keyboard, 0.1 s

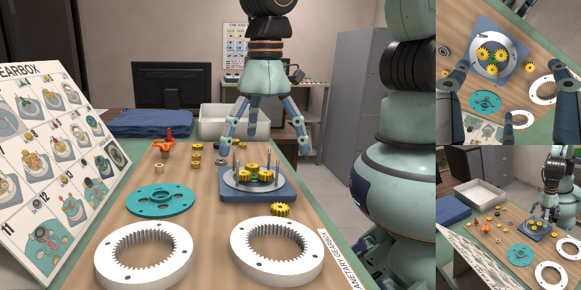R 80 161 513, 0 100 1, 8 1 -100, 142, tips 0 -80 147, 71 40 147, -71 41 147. Base. Camera 288, 0 31 95, 100 -1 0

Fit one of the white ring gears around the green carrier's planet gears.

> s13 q1
